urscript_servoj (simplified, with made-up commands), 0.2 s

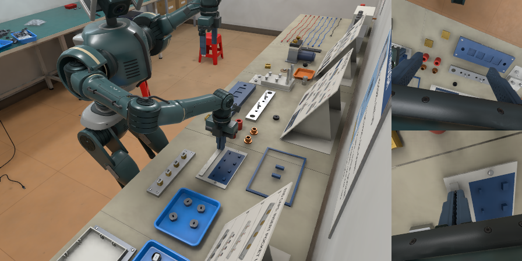R joints 86 21 -101 86 -93 77 -17, 483 -63 27, -1 1 -100, 99 -14 -1, 3. L joints 119 47 -83 115 121 -106 74, 344 172 322, 0 0 -100, 0 100 0, 110. Torso joints 352. Base. Camera 740 -846 725, -33 73 -60, 92 40 -3
right: servoj([1.4980, 0.3699, -1.7590, 1.5028, -1.6162, 1.3502, -0.2919])
right: rq_move(249)
left: servoj([2.0780, 0.8183, -1.4563, 2.0052, 2.1068, -1.8436, 1.2848])
left: rq_move(0)
set_torso([0.352])
set_base([0.000, 0.000, 0.0000])

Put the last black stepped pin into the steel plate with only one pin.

right: servoj([1.5111, 0.3769, -1.7514, 1.5150, -1.6070, 1.3632, -0.2893])
right: rq_move(255)
